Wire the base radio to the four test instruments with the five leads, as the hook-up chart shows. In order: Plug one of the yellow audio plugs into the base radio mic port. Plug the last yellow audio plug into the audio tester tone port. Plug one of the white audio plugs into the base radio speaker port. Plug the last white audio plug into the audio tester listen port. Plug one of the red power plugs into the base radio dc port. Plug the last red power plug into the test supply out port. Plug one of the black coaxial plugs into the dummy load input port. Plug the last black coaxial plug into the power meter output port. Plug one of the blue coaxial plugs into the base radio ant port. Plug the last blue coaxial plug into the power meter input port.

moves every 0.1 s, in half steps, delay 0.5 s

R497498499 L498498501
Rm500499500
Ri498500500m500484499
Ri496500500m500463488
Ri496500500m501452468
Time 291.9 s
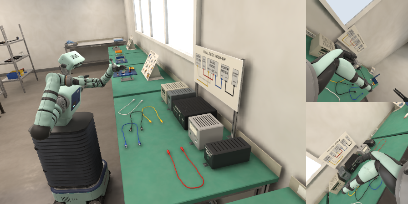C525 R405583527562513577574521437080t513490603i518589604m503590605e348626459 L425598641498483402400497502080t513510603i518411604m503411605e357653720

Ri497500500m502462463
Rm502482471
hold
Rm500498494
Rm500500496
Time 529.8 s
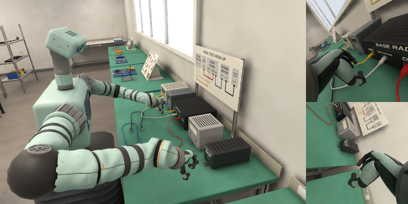C525 R524625375533594497559482578015t514520590i514559591m505536562e442562317 L506655549535593514493517402015t514480591i514441591m505463562e427618562

B464469500
B460464500
B456460500
B452457500
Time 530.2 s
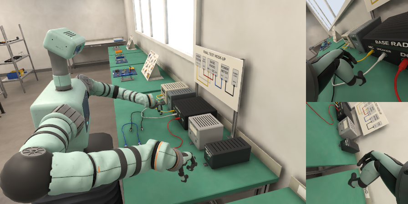C525 R520625370533594497559482579015t514520590i514559591m505536562e437562310 L502656544535593513493517402015t514480591i514441591m505463562e422618556

B450456501
B450456501
B451456500
B453458500
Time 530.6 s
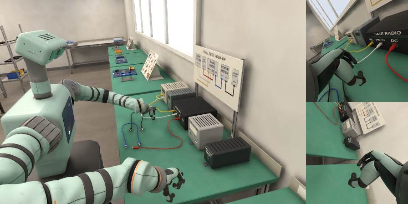C525 R506625350533594497559482578015t514520590i514559591m505536562e424562291 L488655524535593513493517402015t514480591i514441591m505463562e409618537

B456461500
B460465500
B466470500
B472475500
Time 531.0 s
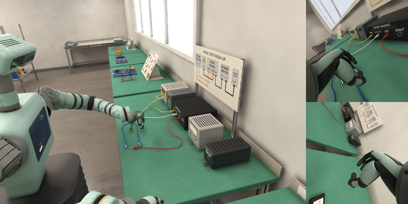C525 R489625326533594497559481578015t514520590i514559591m505536562e407562267 L470655500535593514493517402015t514480591i514441591m505463562e392618513

B479481500
B487488500
B494495500
hold
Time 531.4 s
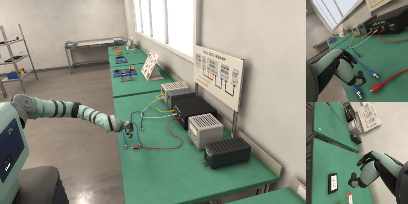C525 R475625306533594497559481578015t514520590i514559591m505536562e394561248 L457654480535593514493518402015t514480591i514441591m505463562e379618494

hold
hold
hold
hold
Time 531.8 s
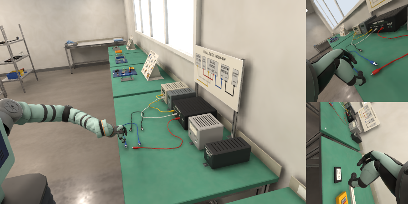C525 R470625299533594498559481578015t514520590i514559591m505536562e389561241 L452654473535592514493518402015t514480591i514441591m505463562e373618487

hold
hold
hold
L506504504497500510500e508512488
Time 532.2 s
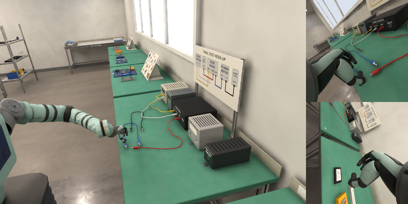C525 R471625300533594497559482579015t514520590i514559591m505536562e389562241 L452655474535593513493517402015t514480591i514441591m505463562e373618487

L512508504495498519500e519520477
L514512503493498526500e530514473
L519514503493498531500e541502473
L528522506494496528500
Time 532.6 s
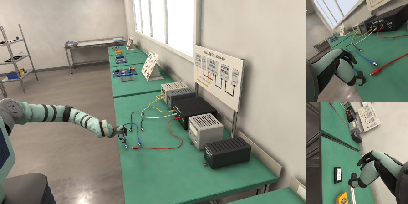C525 R471625300533594497559482579015t514520590i514559591m505536562e389561241 L452655474535593514493517402015t514480591i514441591m505463562e373618487

L536532509495496526500
L534532510495496526500
L527530509494496528500
L519526503493496531500
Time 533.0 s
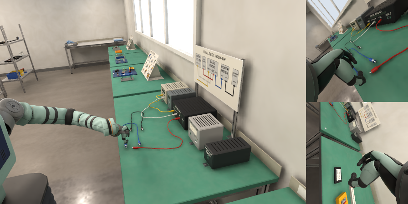C525 R471625300533594497559482579015t514520590i514559591m505536562e389561241 L455658475516598510492511401015t514480591i514441591m505463562e380620481

L510524503493496531500
L505526502496498523500
L501528502499500513500
L498528501
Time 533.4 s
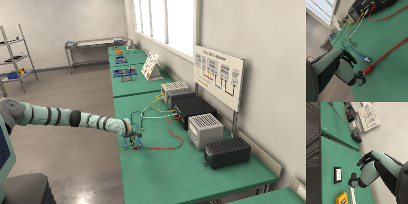C525 R471625300533594497559482579015t514520590i514559591m505536562e388562241 L462666476494600505493505400015t514480591i514441591m505463562e391619473

L499522503
L498512501
hold
hold
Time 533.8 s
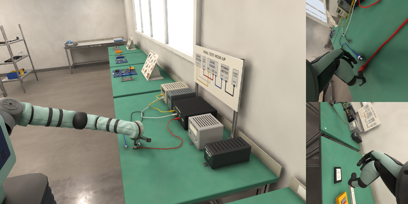C525 R471625299533594497559482579015t514520590i514559591m505536562e388562241 L464673476476597501495500400015t514480591i514441591m505463562e399618464

L496502501498500501500t500498500i500502501
Lt500496500i500504501
hold
Lt500496500i500504501
